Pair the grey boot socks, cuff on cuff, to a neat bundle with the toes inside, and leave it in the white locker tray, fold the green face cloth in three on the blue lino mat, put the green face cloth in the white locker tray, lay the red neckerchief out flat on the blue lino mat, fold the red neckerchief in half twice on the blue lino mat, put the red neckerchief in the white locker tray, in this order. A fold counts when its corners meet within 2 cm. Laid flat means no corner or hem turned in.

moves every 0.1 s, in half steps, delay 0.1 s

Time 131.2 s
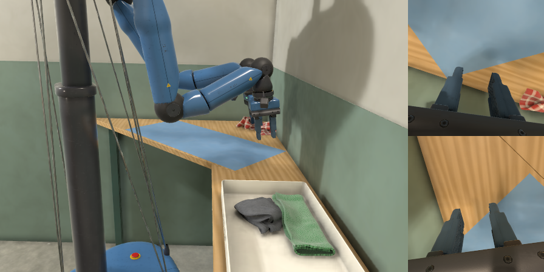C516 R555581530514599503402514489040e476551505 L557584589522597506477500597039e466538594

R464502569496432499500 L518506584504498489500
R468502568496432499500 L519506586504498489500
R474500569495430497500 L519506586504498489500
R481500570496430499500 L519506586502500489500
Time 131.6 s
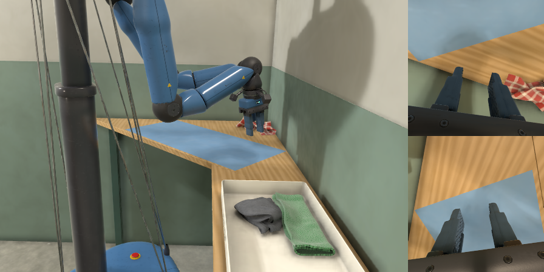C516 R548581546513599506421514440040e474551507 L561586608530595508476499597039e465539600

R485502571494432499500 L518506584502500489500
R487500570494432499500 L520506584504498489500
R489500564496438499500 L517506578504498489500
R494500540498462500500 L511502549
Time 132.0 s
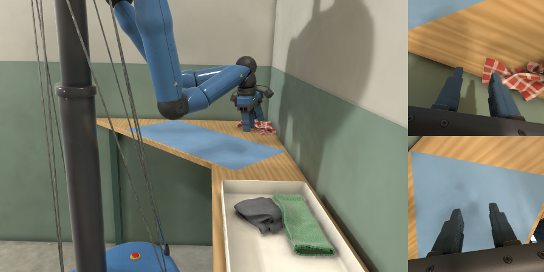C516 R544581561510599507463510408040e477550511 L566587627537592510475500597039e465538607

hold
hold
R499498496502500500500
hold
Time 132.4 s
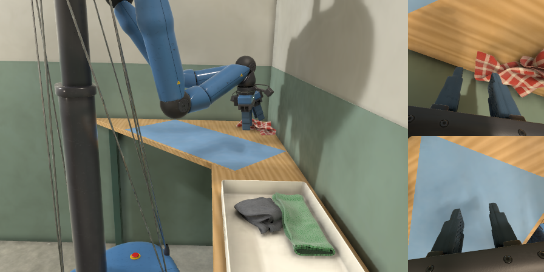C516 R544582565509599507473510404040e479549514 L567588631539592510475500597039e466538609

hold
R500500502
R501500504 L498500502
R501500504 L499500504
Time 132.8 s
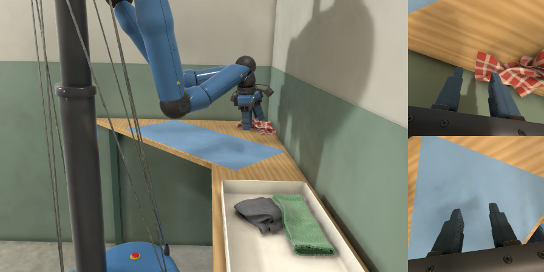C516 R544581565510599508473510404040e479549513 L567588631539592510475500597039e466538609

hold
L500498500500500498500
hold
hold
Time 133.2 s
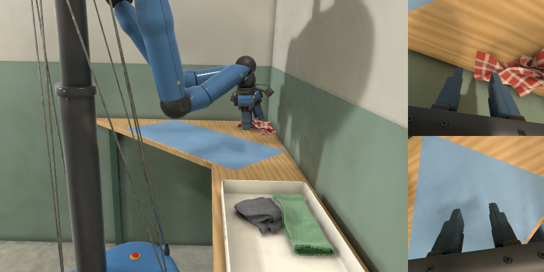C516 R544582565510599508473510404040e479549514 L567588632539591510475500597039e465538609

L513524505
L527548512500500500503
L534554515500502500500
L532552514
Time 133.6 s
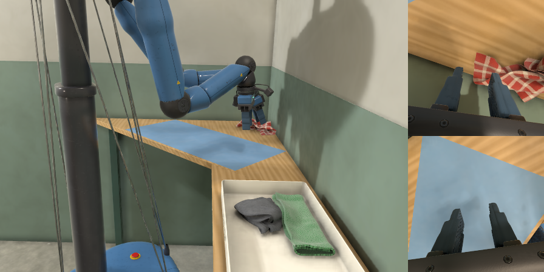C516 R544581565510599508473510404040e479549514 L570594633539591510475500597039e468536610

L529550512
R498500500 L525548511
L516538507
L505528503500500500489
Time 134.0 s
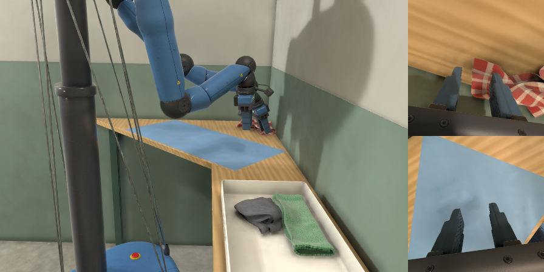C516 R544582565510599508473510404040e479549514 L577606636539591510476500597042e478528613

L497514507
L494508510500500500479
L494508511
L495508513498500502475
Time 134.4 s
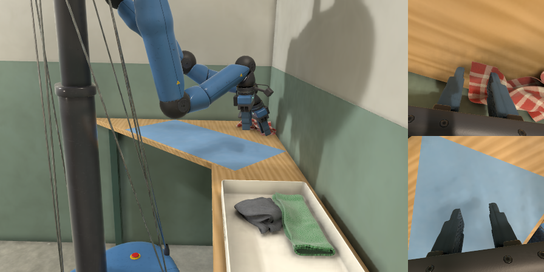C516 R544582565510599508473510404040e479549514 L577607638540591510476500597028e481525614

L494508511
L494508510
L493508506500500500495
L495508503500500500495
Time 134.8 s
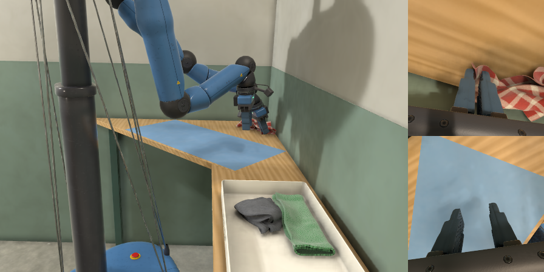C516 R544582565510599508473510404040e479549514 L576607640540591510476500597005e481524616

hold
hold
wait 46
L494506499
L478494495
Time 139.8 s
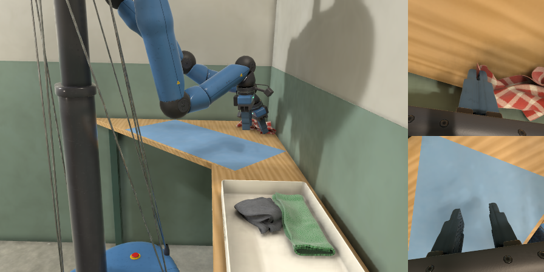C516 R544582565510599508473510404040e479549514 L576607640540591510476500597003e481525616

L463482492
L472480494
hold
hold
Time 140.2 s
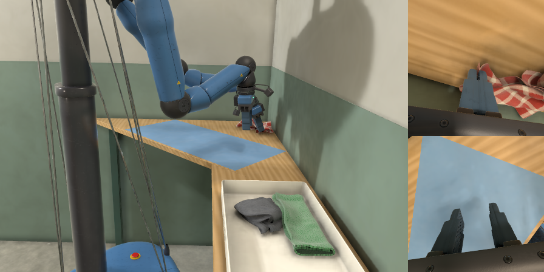C516 R544582565510599508473510404040e479549514 L571605639540591510476500597002e472533614

hold
hold
hold
hold
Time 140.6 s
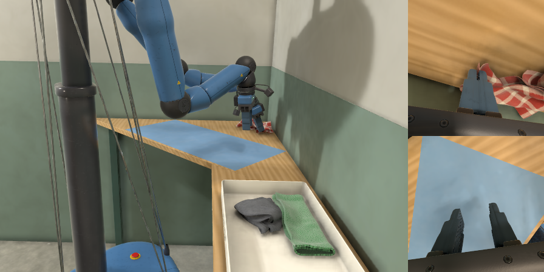C516 R544582565510599508473510404040e479549514 L571605639539591510476500597002e472533614

L466496487499502504500
L433494476499504506500
L420496471500504508500
L422494470498504509500
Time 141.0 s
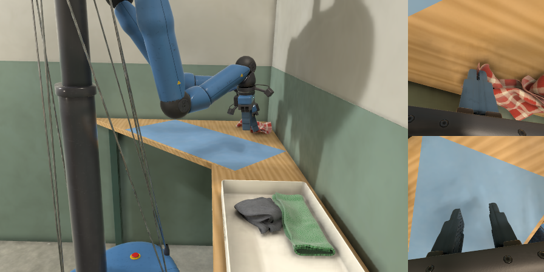C516 R544582565509599508473510404040e479549514 L562604636537593509478499597002e465538612

L422494472498506509500
L422496472498506509500
L424496472498504509500
R500500502 L422496472498504509500
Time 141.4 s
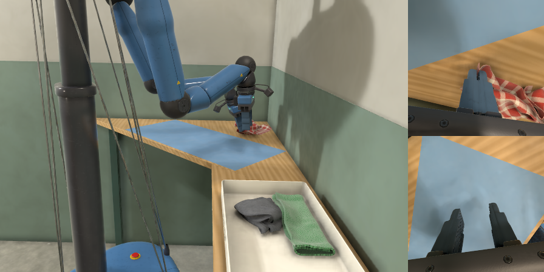C516 R544582565510599508473510404040e479549514 L547602630532594507481500598002e451545607

R498500509 L421496474498504509500
R496502517 L420496479498506509500
R493506532498496502500 L419498487500514510500
R492510547495492503500 L419500495500522510500
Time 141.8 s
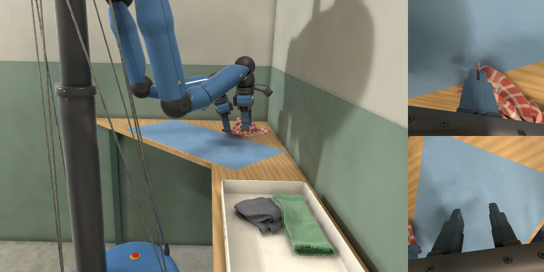C516 R543582568509599508473510404040e479549515 L528601625526597504486500599002e437550604

R491512559495492503500 L420500501500526510500
R488514568497492505500 L419500505500528510500
R489514570497490505500 L417500506500528510500
R488514568497490505500 L417502506502526510500
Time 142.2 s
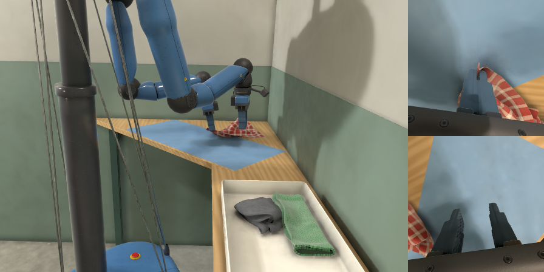C516 R541585582505600504480505402040e483547522 L510601625519598500506499600002e424551601

R486514569497492505500 L419502505502526510500
R487514570497492505500 L419500505500528510500
R487514570495490505500 L419500505500528510500
R488512566497490503500 L426500506502524510500
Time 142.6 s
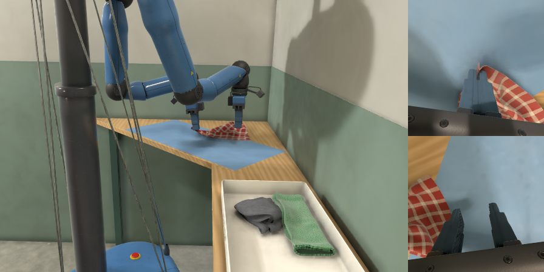C516 R538589597501600501486501401040e488542533 L492601626512599497527499596002e413551597

R493506541 L454500504501514506500
hold
R500500498500500502500
hold
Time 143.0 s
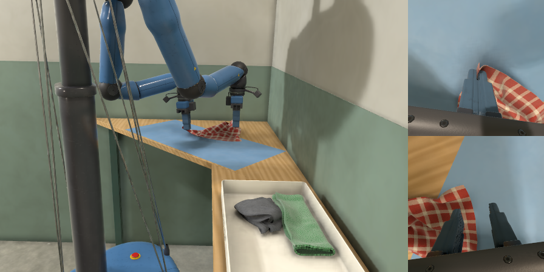C516 R537590605501600500490500401040e490539540 L483601627509600497535500594002e407551594

L500500500
hold
hold
hold
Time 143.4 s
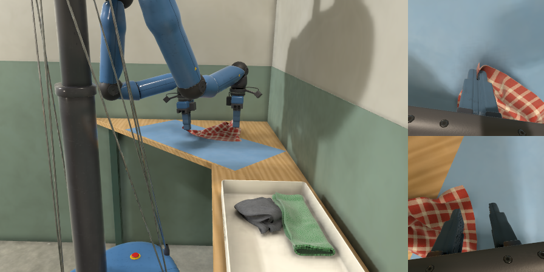C516 R537590604500600500490500401040e491538540 L484601627508600497535500594002e407551594

R500498498
hold
R500500498
hold
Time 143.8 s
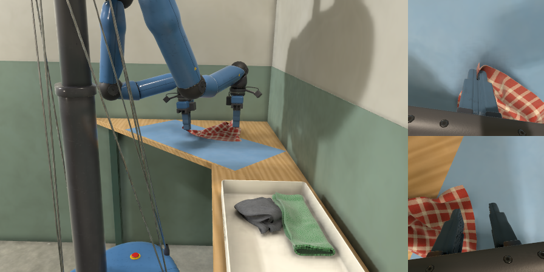C516 R537590604500600500490500401040e491538540 L484601627508600497535500594002e407551594

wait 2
R506530511500488500500
R511560522500474500500
R514570528500470500500
R514564526502472500500
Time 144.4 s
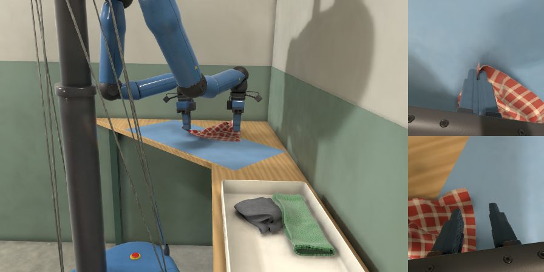C516 R538597606500600499499499400040e492537542 L483601627508600497535500594002e407551594

R508552517502482498500
R502536508
R500518502
R500504500502500500491
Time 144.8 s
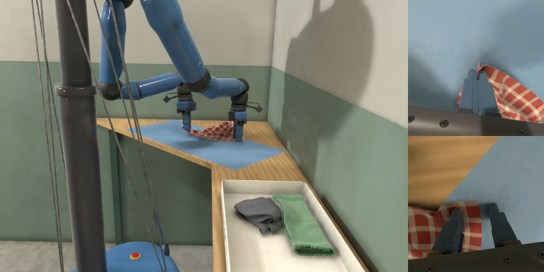C516 R540609610500600499513499401040e495533546 L484601627508600497535500594002e407551594

R498504502
R498504509498500500481
R499504513
R497504513500500500472
